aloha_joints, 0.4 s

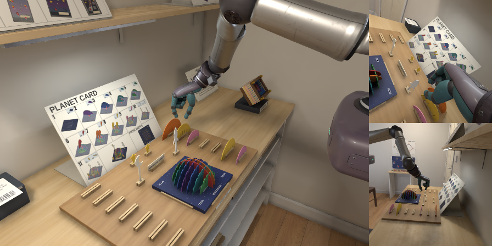R joints -8 75 -46 80 -69 -64 64, 649 -94 179, 6 7 -100, 84 54 9, 11, tips 15 29 125, 15 65 126, 7 44 74, -10 40 66, -21 39 60. Torso joints 887. Base. Camera 151 656 632, 48 -74 -48, -84 -55 1
[-0.139, 1.313, -0.806, 1.396, -1.209, -1.108, 1.115, 0.11, 0.015, 0.029, 0.125, 0.015, 0.065, 0.126, 0.007, 0.044, 0.074, -0.010, 0.040, 0.066, -0.021, 0.039, 0.060, 0.887, 0.000, 0.000, 0.000]

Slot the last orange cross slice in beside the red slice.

[-0.048, 1.486, -0.778, 1.076, -1.110, -0.641, 1.590, 0.11, 0.015, 0.029, 0.125, 0.015, 0.065, 0.125, 0.006, 0.044, 0.073, -0.010, 0.040, 0.066, -0.021, 0.039, 0.060, 0.887, 0.000, 0.000, 0.000]
